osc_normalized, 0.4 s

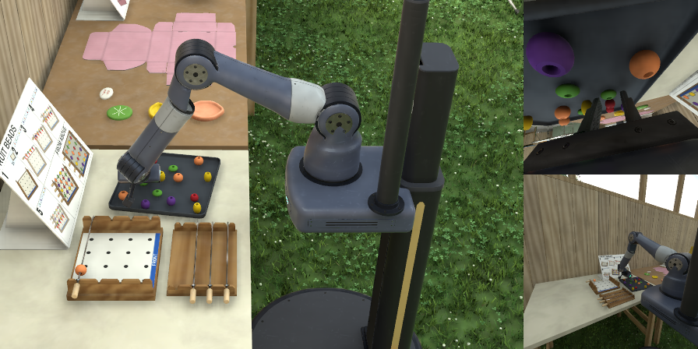R 570 -146 26, 1 -70 -71, 100 2 0, 36. Base. Camera 316 1633 1376, -4 -80 -60, -100 3 2

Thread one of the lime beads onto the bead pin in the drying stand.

[0.004, -0.001, -0.009, 0.000, 0.000, 0.000, 1.00, 0.000, 0.000, 0.000]
